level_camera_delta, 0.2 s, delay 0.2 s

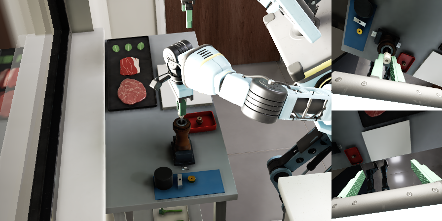R 30 917 1599, -1 100 -1, -10 0 100, 110. L -3 1035 1224, 0 100 1, -28 -1 96, 17. Camera 1235, -3 65 76, 100 5 0

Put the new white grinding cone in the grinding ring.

L500519500500486500483
